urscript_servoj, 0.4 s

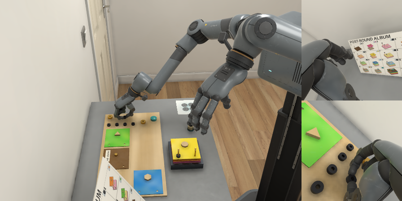R joints -3 74 -37 79 34 -20 64, 458 -615 870, 0 1 -100, 89 -47 -1, 4, tips 17 31 107, 25 58 109, 6 44 66, -13 41 58. L joints 98 57 -64 86 -102 85 -129, 604 59 1367, 0 0 -100, -100 0 0, 96, tips 17 13 122, 29 -106 123, 6 -107 125, -18 -107 121. Torso joints 818. Base. Camera 1103 477 1858, -49 -66 -58, -79 61 -3
servoj([-0.0569, 1.2928, -0.6460, 1.3737, 0.5913, -0.3485, 1.1118]) # right
rq_move(245) # right
set_thumb([0.017, 0.031, 0.107]) # right
set_index([0.025, 0.058, 0.109]) # right
set_middle([0.006, 0.044, 0.066]) # right
set_ring([-0.013, 0.041, 0.058]) # right
servoj([1.7181, 0.9949, -1.1227, 1.5012, -1.7876, 1.4787, -2.2563]) # left
rq_move(0) # left
set_thumb([0.017, 0.013, 0.122]) # left
set_index([0.029, -0.106, 0.123]) # left
set_middle([0.006, -0.107, 0.125]) # left
set_ring([-0.018, -0.107, 0.121]) # left
set_torso([0.818])
set_base([0.000, 0.000, 0.0000])

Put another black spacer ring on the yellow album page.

servoj([-0.1887, 1.4907, -0.5450, 1.6036, 0.6260, -0.3834, 1.1898]) # right
rq_move(255) # right
set_thumb([0.019, 0.036, 0.105]) # right
set_index([0.025, 0.052, 0.106]) # right
set_middle([0.006, 0.044, 0.064]) # right
set_ring([-0.013, 0.042, 0.057]) # right
servoj([1.7173, 0.9974, -1.1221, 1.5035, -1.7871, 1.4785, -2.2561]) # left
